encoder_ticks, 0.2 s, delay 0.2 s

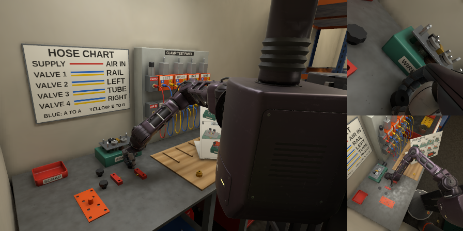R joints 80 76 -119 105 31 -59 103, 417 -435 16, -7 -6 -100, 72 -70 0, 24, tips 13 20 105, 20 57 105, 5 57 105, -9 36 47, -18 35 43. Torso joints 728. Base. Camera 203 325 497, 4 -95 -30, -100 -5 4
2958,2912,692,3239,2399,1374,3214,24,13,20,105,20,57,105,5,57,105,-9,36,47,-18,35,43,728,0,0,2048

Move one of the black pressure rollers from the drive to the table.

2953,2909,691,3235,2396,1379,3217,9,14,31,102,19,52,104,5,51,103,-9,36,46,-18,34,43,728,0,0,2048
